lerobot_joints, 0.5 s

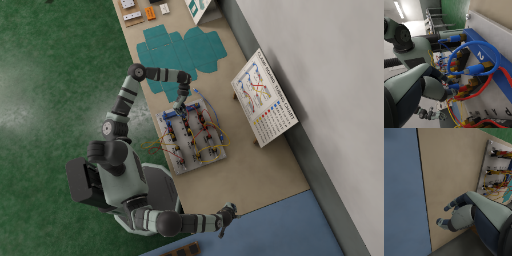R joints 156 16 -18 115 -13 -19 -141, 496 -343 941, 64 -38 -67, -18 78 -60, 13, tips 13 22 105, 13 58 106, 5 36 62, -8 34 56. L joints 121 48 35 85 50 -83 137, 421 247 901, 15 -70 -70, 95 30 -10, 3, tips 11 -27 105, 13 -49 106, 6 -38 55, -8 -36 48. Torso joints 657. Base. Camera 316 -376 2408, 8 33 -94, 94 -33 -4
{"right_j1.pos": 156.2, "right_j2.pos": 16.0, "right_j3.pos": -18.5, "right_j4.pos": 114.9, "right_j5.pos": -12.9, "right_j6.pos": -18.9, "right_j7.pos": -141.1, "right_grip.pos": 16, "right_thumb_x.pos": 12.7, "right_thumb_y.pos": 21.7, "right_thumb_z.pos": 104.7, "right_index_x.pos": 13.0, "right_index_y.pos": 57.6, "right_index_z.pos": 105.6, "right_middle_x.pos": 5.4, "right_middle_y.pos": 36.3, "right_middle_z.pos": 62.3, "right_ring_x.pos": -8.1, "right_ring_y.pos": 33.6, "right_ring_z.pos": 55.7, "left_j1.pos": 121.2, "left_j2.pos": 48.0, "left_j3.pos": 34.8, "left_j4.pos": 84.7, "left_j5.pos": 50.2, "left_j6.pos": -83.1, "left_j7.pos": 136.6, "left_grip.pos": 4, "left_thumb_x.pos": 11.2, "left_thumb_y.pos": -27.3, "left_thumb_z.pos": 104.8, "left_index_x.pos": 13.2, "left_index_y.pos": -48.9, "left_index_z.pos": 105.6, "left_middle_x.pos": 5.6, "left_middle_y.pos": -37.6, "left_middle_z.pos": 54.6, "left_ring_x.pos": -8.1, "left_ring_y.pos": -35.6, "left_ring_z.pos": 48.5, "t1.pos": 657.5, "forward.pos": 0.0, "left.pos": 0.0, "turn_left.pos": 0.0}

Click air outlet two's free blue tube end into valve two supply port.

{"right_j1.pos": 156.2, "right_j2.pos": 16.1, "right_j3.pos": -18.5, "right_j4.pos": 114.9, "right_j5.pos": -12.9, "right_j6.pos": -18.9, "right_j7.pos": -141.1, "right_grip.pos": 16, "right_thumb_x.pos": 12.7, "right_thumb_y.pos": 21.9, "right_thumb_z.pos": 104.4, "right_index_x.pos": 12.2, "right_index_y.pos": 57.6, "right_index_z.pos": 106.0, "right_middle_x.pos": 5.4, "right_middle_y.pos": 36.2, "right_middle_z.pos": 61.5, "right_ring_x.pos": -8.1, "right_ring_y.pos": 34.3, "right_ring_z.pos": 56.0, "left_j1.pos": 119.6, "left_j2.pos": 33.7, "left_j3.pos": 20.8, "left_j4.pos": 76.3, "left_j5.pos": 41.9, "left_j6.pos": -98.7, "left_j7.pos": 128.3, "left_grip.pos": 1, "left_thumb_x.pos": 13.2, "left_thumb_y.pos": -35.3, "left_thumb_z.pos": 102.5, "left_index_x.pos": 14.3, "left_index_y.pos": -41.1, "left_index_z.pos": 103.6, "left_middle_x.pos": 5.5, "left_middle_y.pos": -37.7, "left_middle_z.pos": 54.2, "left_ring_x.pos": -8.6, "left_ring_y.pos": -35.7, "left_ring_z.pos": 48.1, "t1.pos": 657.5, "forward.pos": 0.0, "left.pos": 0.0, "turn_left.pos": 0.0}
